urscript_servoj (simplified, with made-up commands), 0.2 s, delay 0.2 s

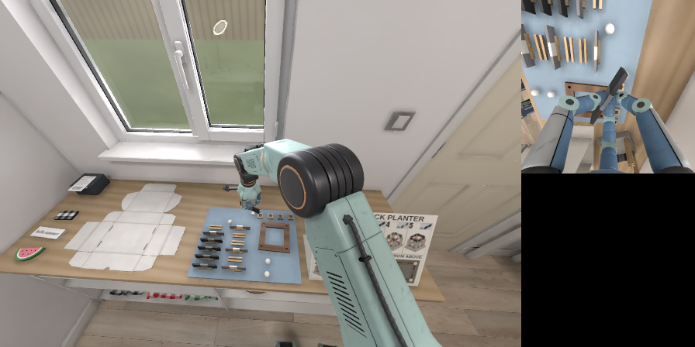R joints -29 43 78 -4 52 57, 513 291 160, 1 0 -100, 91 -43 0, 0, tips 0 -11 146, 5 5 145, -5 5 144. Torso joints 284. Base. Camera 54 215 790, 73 5 -69, 6 -100 0
servoj([-0.5040, 0.7588, 1.3571, -0.0780, 0.9074, 0.9871])
rq_move(255)
set_thumb([0.000, -0.011, 0.146])
set_index([0.005, 0.005, 0.145])
set_middle([-0.005, 0.005, 0.144])
set_torso([0.284])
set_base([0.000, 0.000, 0.0000])

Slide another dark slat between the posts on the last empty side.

servoj([-0.3357, 0.6744, 1.4672, -0.0585, 0.8752, 1.0403])
rq_move(163)
set_thumb([0.000, 0.026, 0.117])
set_index([-0.033, -0.019, 0.099])
set_middle([0.033, -0.019, 0.100])
set_base([0.000, 0.000, -0.0001])
